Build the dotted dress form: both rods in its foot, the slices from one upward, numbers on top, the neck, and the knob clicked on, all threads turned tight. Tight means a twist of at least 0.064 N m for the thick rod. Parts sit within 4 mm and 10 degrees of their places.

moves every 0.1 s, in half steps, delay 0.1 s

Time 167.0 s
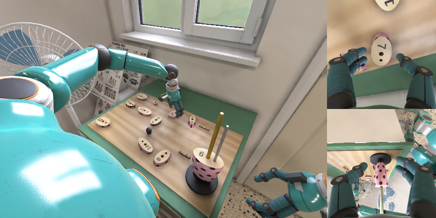C539 R564611293454584530444499417064t500459645i512540647m488540647e590549202 L513627410513599507453499589067t500543645i512459647m488458647e438547386

L500506500
L500510500
L500518500
L498522500t500496500i500503500m500503500
L498522500t500497500
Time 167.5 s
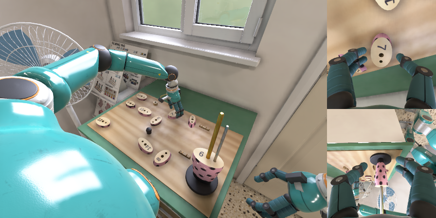C539 R564611293454584530444499417064t500459645i512540647m488540647e590549202 L514629410513599507453499589067t500543645i512459647m488458647e439548385

L500514500t500497500i500503500m500503500
Lt500497500i500502500m500502500
Lt500494500i500505500m500505500
Lt500498500i500502500m500502500
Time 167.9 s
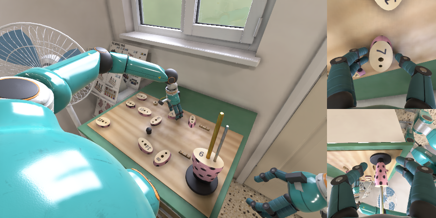C539 R564611293454584530444499417064t500459645i512540647m488540647e590549202 L513633410513599507453499589061t500540645i512461647m488461647e439550385

Lt500495500i500505500m500505500
Lt500495500i500505500m500505500
Lt500495500i500505500m500505500
Lt500501500i500505500m500499500
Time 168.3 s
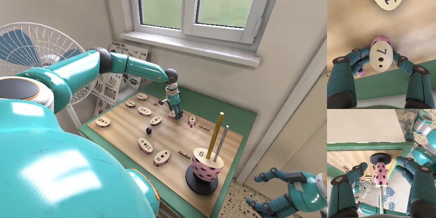C539 R564611293454584530444499417064t500459645i512540647m488540647e590549202 L513633410513599507454499589051t500534646i512467647m488466647e439549385

L500500500500498502500t500497499i500502499m500502499
Lt500493498i500504499m500505499
L500500500500500500500t500489498i500505499m500507499
L500500500i500506499
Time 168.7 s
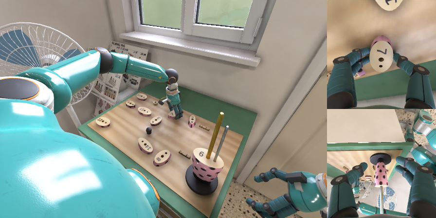C539 R564611293454584530444499417064t500459645i512540647m488540647e590549202 L513633410512599507453499588050t500534645i512467646m488466646e439549385

Lm500507499
Li500507499
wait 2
L502484496500502500500
L503466488500506500500
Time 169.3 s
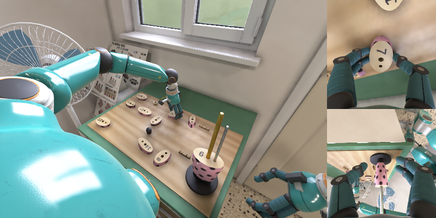C539 R564611293454584530444499417064t500459645i512540647m488540647e590549202 L513633410512599507453499588049t500533645i512467646m488466646e439549385

L508438468500512500500e490460503
L509418445500520500500
L514406429500526500500
L516406421500530500500
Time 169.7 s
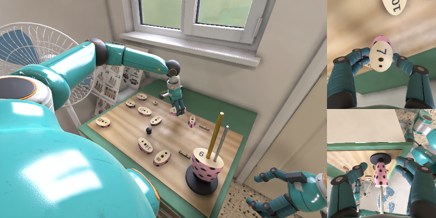C539 R564611293454583530444499417064t500459645i512540647m488540647e590549202 L515618401513599506464499593049t500533645i512467646m488466646e437542386

L516406417500532500500
L516406417500534500500
L518406415500534500500
L518406415500532500500e522456491
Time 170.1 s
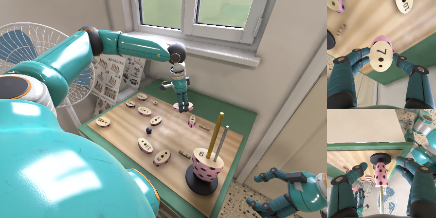C539 R564611293454583530444499417064t500459645i512540647m488540647e590549202 L519597382515599504488498599049t500533645i512467646m488466646e436533385

L518406415498532502500e523452489
L518406417498532502500
L518404415500534500500
L518404415500534500500
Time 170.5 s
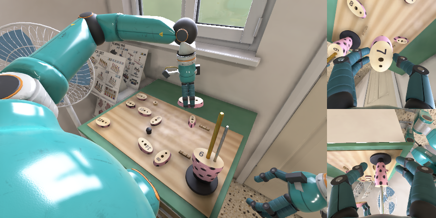C539 R564611293454584530444499417064t500459645i512540647m488540647e590549202 L523574361515599500516498599049t500533645i512467646m488466646e443521382

L518406417500532500500
L518410417500530500500
L518418415500532500500
L519432409500532500500
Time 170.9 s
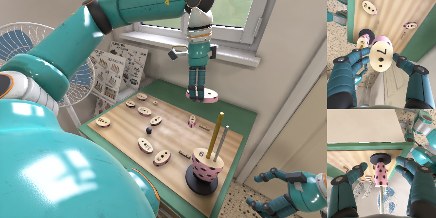C539 R564611293454584530444499417064t500459645i512540647m488540647e590549202 L527556345515599497536497593049t500533645i512467646m488466646e451514378

L521460401500530500500
L521484399500528500500e556476463
L516500421500518500500
L509504449500510500500
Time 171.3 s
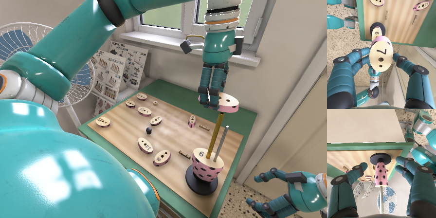C539 R564611293454584530444499417064t500459645i512540647m488540647e590550202 L531548324514599495556497583049t500533645i512467646m488466646e463507370

L505502476
hold
L500500500
L500500502498500500500
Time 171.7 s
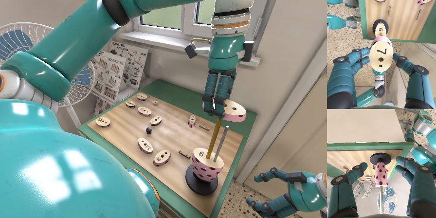C539 R564611293454584530444499417064t500459645i512540647m488540647e590549202 L532549319514599494558497581049t500533645i512467646m488466646e467506368

hold
L500500500
L500504500
L500508500
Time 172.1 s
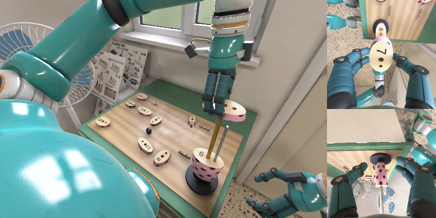C539 R564611293454584530444499417064t500459645i512540647m488540647e590549202 L532549319514599493558497581049t500533645i512467646m488466646e467506368

L500514502498498500500
L500520502
L500530500
L500538500
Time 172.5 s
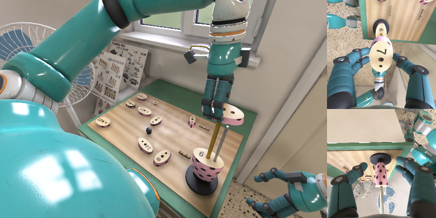C539 R564611293454584530444499417064t500459645i512540647m488540647e590549202 L532553319514599493557498582049t500533645i512467646m488466646e467508369

L500542500
L500540500
L500544500498502496500
L498550502493504490500
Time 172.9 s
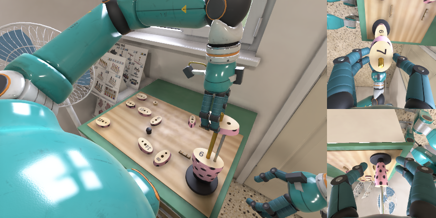C539 R564611293454584530444499417064t500459645i512540647m488540647e590549202 L532562319514599493557498582049t500533645i512467646m488466646e467512370

L496548504487502483500
L496544504483500475500
L496546502481500475500
L496556502483500479500
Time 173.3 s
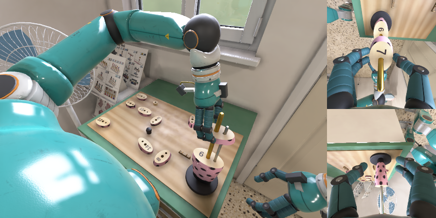C539 R564611293454583530444499417064t500459645i512540647m488540647e590549202 L532572320528594483558497581049t500533645i512467646m488466646e461521377

L498576500489500487500
L500590500496500494500e493550510
L502588500e504544504
L500574498t500493499i500505499m500505499e502538504
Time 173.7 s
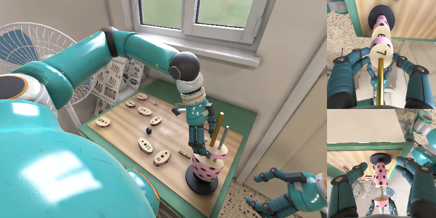C539 R564611293454584530444499417064t500459645i512540647m488540647e590550202 L532589320536591477558498582049t500533645i512467646m488466646e455532381

L500546498t500498500i500502500m500502500
L500522500t500501500i500499500m500498500
L500510500t500502500i500498500m500496501
Lt500503500i500496500m500496500
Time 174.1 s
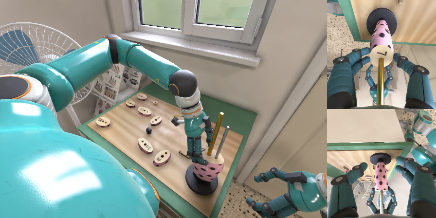C539 R564611293454584530444499417064t500459645i512540647m488540647e590549202 L532598320536590477558498582052t500535646i512466647m488466646e455538382

L500502500t500504500i500495500m500495500
Lt500507500i500494500m500495500
Lt500505500m500496500
hold
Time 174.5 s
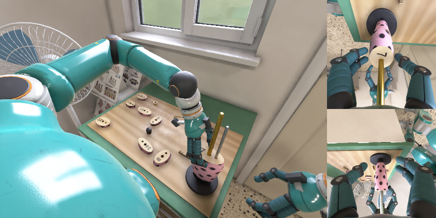C539 R564611293454584530444499417064t500459645i512540647m488540647e590550202 L532598320536591477558498582064t500541646i512460647m488460646e455539382

L498498502
L487498511
L471498523t500499500i500501500m500501500
L444494541500492502500
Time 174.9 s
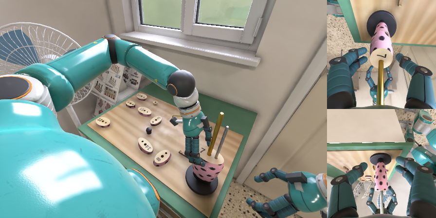C539 R564611293454583530444499417064t500459645i512540647m488540647e590550202 L530598322536591477558498582065t500542646i512460646m488459646e454538382

L423488554500484504500
L421466552498472506500
L430442542499460510500e418448502
L447414527499454512500e444430493
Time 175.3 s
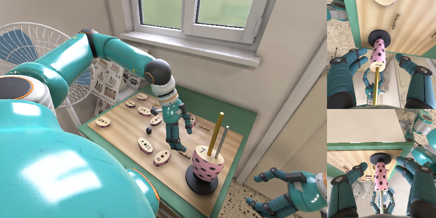C539 R564611293454583530444499417064t500459645i512540647m488540647e590550202 L515593332536591482544500590064t500541646i512460646m488460646e435534386

L459398516499452512500
L466418510499454512500
L470456508499454514500
L476520505499452514500
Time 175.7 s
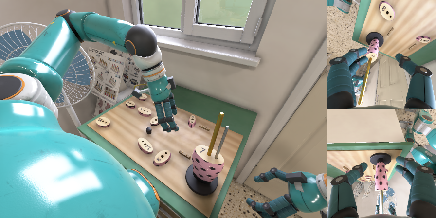C539 R564611293454583530444499417064t500459645i512540647m488540647e590550201 L505575336533594494510503599064t500541646i512460646m488460646e426521383

L482574505499452512500
L484606505499454512500
L484612505499456510500e536548508
L488584501500468506500e526534507
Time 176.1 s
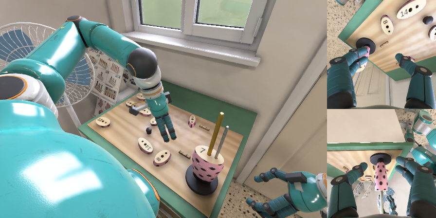C539 R564611293454584530444499417064t500459645i512540647m488540647e590550202 L501592337525597503474504596064t500541646i512460646m488460646e430525384

L492550500500480504500
L494534500500486504500
L494534502500486504500
L496534502500486504500
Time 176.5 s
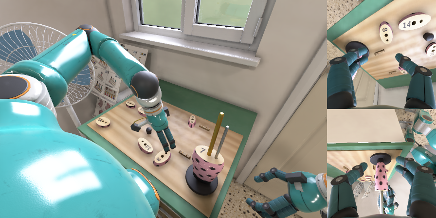C539 R564611293454584530444499417064t500459645i512540647m488540647e590549202 L499604338521598507459503591064t500541646i512460646m488460646e435532385

L496534500500488502500e506542504
L496534500498488502500e496592502
L496540502498484504500e488638497
L494548502500482504500e485656483
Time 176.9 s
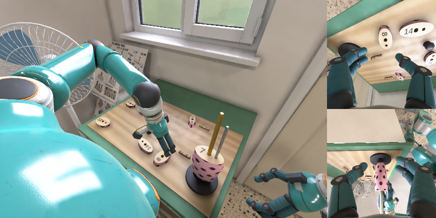C539 R564611293454584530444499417064t500459645i512540647m488540647e590550202 L498611338517598508449502586064t500541646i512460646m488460646e436543386

L492552502500480504500e484644471
L492554502500478504500e482622465
L492552502500480504500e484596465
L492544502500482504500e486574467
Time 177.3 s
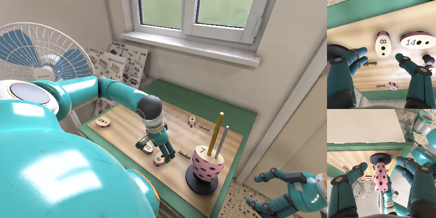C539 R564611293454584530444499417064t500459645i512540647m488540647e590550202 L496623339512599510437500577064t500541646i512460646m488460646e432574381

L494530500502488504500e493548476
hold
L500502500500500500500
hold
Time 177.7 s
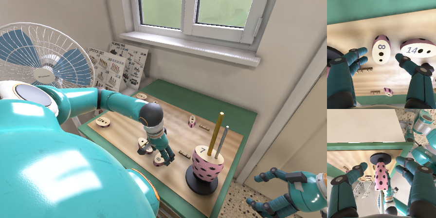C539 R564611293454584530444499417064t500459645i512540647m488540647e590549202 L495628339509599511431499573064t500541646i512460646m488460646e430585376

L500500500
L500504498
L500508498
L500514500
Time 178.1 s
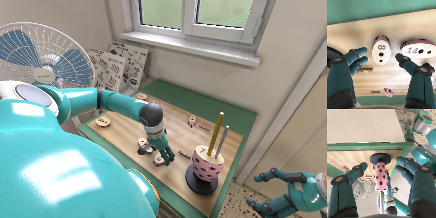C539 R564611293454584530444499417064t500459645i512540647m488540647e590549202 L495629339510599511431499573064t500541646i512460646m488460646e430585376

L500522500t500499500i500501500m500501500
L500522500502502498500t500498500
L500516500t500494500i500505500m500505500
L500508500500500500500t500498500i500501500m500501500
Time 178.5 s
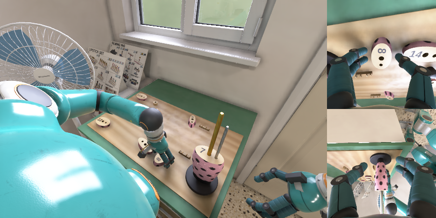C539 R564611293454584530444499417064t500459645i512540647m488540647e590550202 L495633339510599511432499573060t500539646i512462647m488462646e429587374

Lt500494499i500505500m500505500
Lt500499500i500501500m500501500
Lt500496500i500505500m500505500
Lt500495500i500505500m500505500
Li500505500m500505500
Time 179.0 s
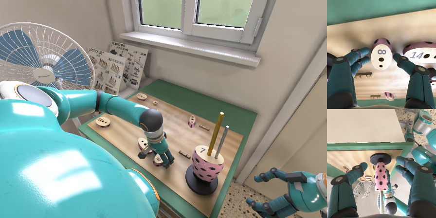C539 R564611293454584530444499417064t500459645i512540647m488540647e590549202 L495634339510599511432499573053t500535645i512465647m488465646e429587374

Lt500495500i500505500m500505500
Lt500501500i500505500m500501500
Lt500499500i500501500
Lt500494499i500503499m500504499
Lt500488497i500506498m500508498
Lt500487497i500509498m500509498
Lm500509498
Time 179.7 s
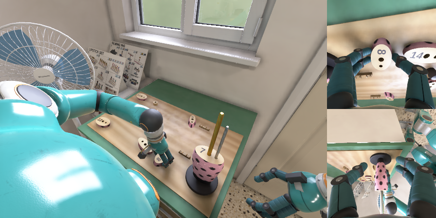C539 R564611293454584530444499417064t500459645i512540647m488540647e590549202 L495634339510599511432499573044t500530645i512470646m488469646e429587374

Lt500488497i500509498m500510498
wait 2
L502482500500502500500
L506462502500508500500
L516430505500518500500
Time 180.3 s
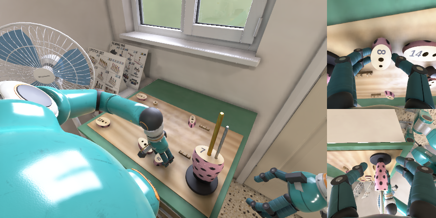C539 R564611293454584530444499417064t500459645i512540647m488540647e590549202 L496629339511599511434499575043t500530645i512470646m488469646e430585375

L528402507500530500500
L536386508502538500500e552422531
L541384510502544500500e550392536
L543382512500546500500e542376530
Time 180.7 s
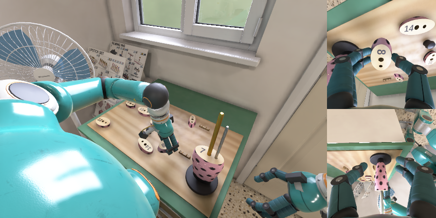C539 R564611293454584530444499417064t500459645i512540647m488540647e590550202 L502609340513599509453499588043t500530645i512470646m488469646e437575380

L541382510500544500500e533376520
L541380510500544500500e529384511
L543382512500546500500e526398501
L543382512500546500500e524398493
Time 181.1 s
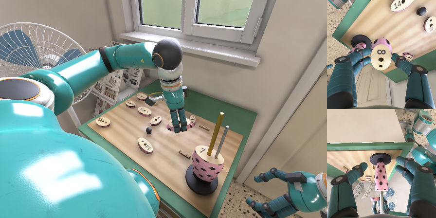C539 R564611293454583530444499417064t500459645i512540647m488540647e590550202 L511583342515599504485498599043t500530645i512470646m488469646e445548384

L543380510500546500500e527406487
L542386506500544500500e531416480
L544394498502546500500e533422476
L541422470502546498500e539434472
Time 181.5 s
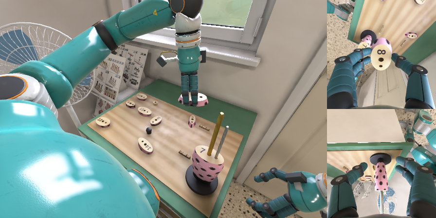C539 R564611293454584530444499417064t500459645i512540647m488540647e590550202 L520557344515599498520499598043t500530645i512470646m488469646e451528382

L539452438502544498500
L538482412502542500500
L535500400500538500500
L526506419500528500500
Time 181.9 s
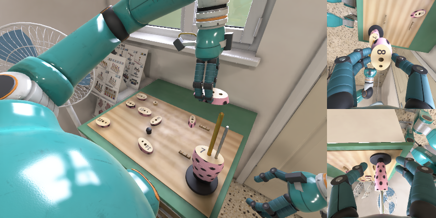C539 R564611293454584530444499417064t500459645i512540647m488540647e590550202 L529548329514599494551498586043t500530645i512470646m488469646e463518375

L515504449500516498500
L507502478500506498500
L502502494
hold
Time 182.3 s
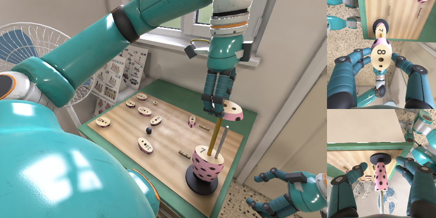C539 R564611293454584530444499417064t500459645i512540647m488540647e590550202 L532549319514599493560497580043t500530645i512470646m488469646e472518370

hold
L500502500
L502506500500500502500
L502514502
L500520502
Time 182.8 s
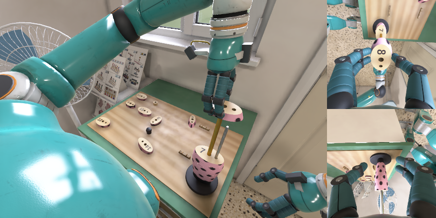C539 R564611293454584530444499417064t500459645i512540647m488540647e590550202 L532550319514599493559497580043t500530645i512470646m488469646e472518370

L500528500
L500536500
L500538500
L500538500
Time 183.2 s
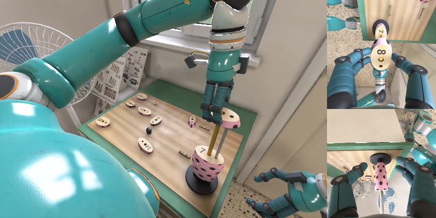C539 R564611293454584530444499417064t500459645i512540647m488540647e590550202 L532556319513599493560498580043t500530645i512470646m488469646e472522371

L498542500498500498500
L498548500494500492500
L498548502487500485500
L496542504483500477500
